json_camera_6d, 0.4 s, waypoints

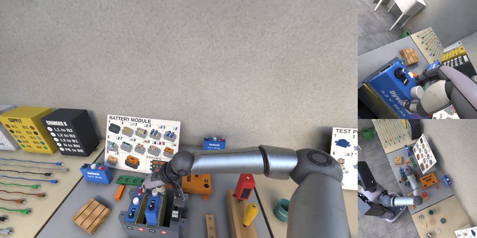R -85 267 499, -1 81 59, -99 -7 8, 30, tips 13 17 104, 19 59 105, 6 59 106, -9 36 47. Base. Head -18 32. Camera 667, 0 -85 -53
{"arm": {"position": [-0.085, 0.267, 0.499], "rotation": [-0.108, 0.585, -0.804, -0.994, -0.069, 0.084], "gripper": 0.030, "thumb": [0.013, 0.017, 0.104], "index": [0.019, 0.059, 0.105], "middle": [0.006, 0.059, 0.106], "ring": [-0.009, 0.036, 0.047]}, "base": [0.000, 0.000, 0.000], "head": [-0.310, 0.554]}

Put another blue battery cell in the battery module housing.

{"arm": {"position": [-0.086, 0.308, 0.525], "rotation": [-0.108, 0.586, -0.803, -0.994, -0.064, 0.087], "gripper": 0.015, "thumb": [0.016, 0.052, 0.091], "index": [0.017, 0.041, 0.099], "middle": [0.005, 0.041, 0.097], "ring": [-0.009, 0.036, 0.047]}, "base": [0.000, 0.000, 0.000], "head": [-0.310, 0.554]}
